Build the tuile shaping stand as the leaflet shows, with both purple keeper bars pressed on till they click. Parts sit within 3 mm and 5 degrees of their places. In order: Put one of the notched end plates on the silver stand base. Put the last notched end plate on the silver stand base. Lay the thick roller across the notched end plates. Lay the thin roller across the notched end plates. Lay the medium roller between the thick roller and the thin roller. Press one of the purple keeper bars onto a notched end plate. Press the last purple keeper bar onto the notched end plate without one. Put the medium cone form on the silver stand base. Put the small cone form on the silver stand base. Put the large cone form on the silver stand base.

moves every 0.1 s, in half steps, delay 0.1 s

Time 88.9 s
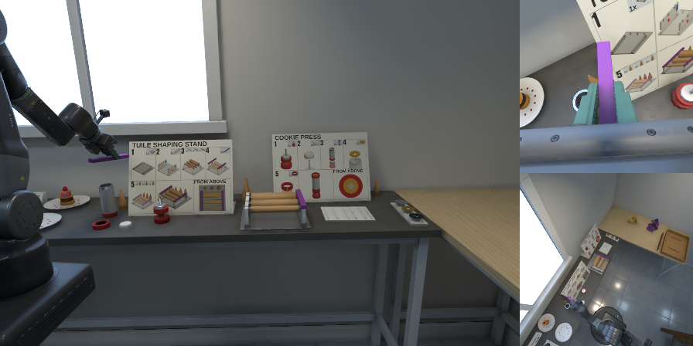C515 R367559548511568572594516470018e347461437

R609500499510496501500
R611504501508498501500
R609508503506498499500
R609512503504500501500
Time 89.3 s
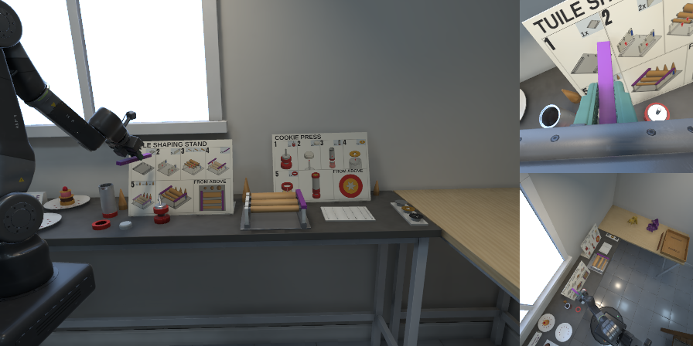C515 R390560547508563577595518475018e352462443

R607516504504500501500
R607520500502500502500
R605524498503498504500
R604528494501498506500
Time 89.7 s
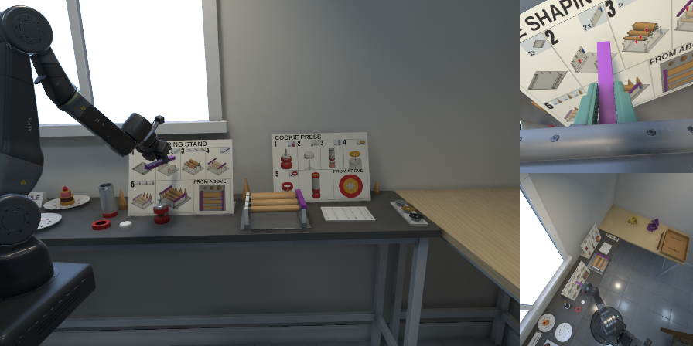C515 R416565548506562579595521477018e368466454

R602530492501498504500
R601532488499498504500
R599534487499496504500
R599538485499496504500
